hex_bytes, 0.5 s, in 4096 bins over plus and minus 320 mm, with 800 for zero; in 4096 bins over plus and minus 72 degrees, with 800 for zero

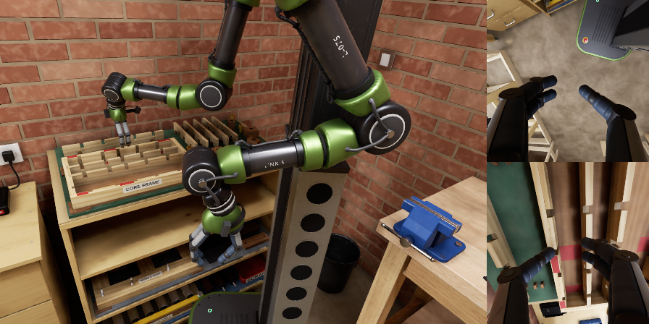R -429 554 1090, 7 100 -4, 52 -7 -85, 38, tips 0 -28 145, 12 27 147, -12 27 146. L -36 543 509, -20 98 -3, 96 21 17, 32, tips 0 25 145, 12 -24 146, -12 -24 146. Base. Camera 1513, 3 49 87, 100 -7 0

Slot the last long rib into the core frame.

7EB52781484B86580AB158008008008008008008008008008027FE800800800800BE4800800800800800800800800800800800800
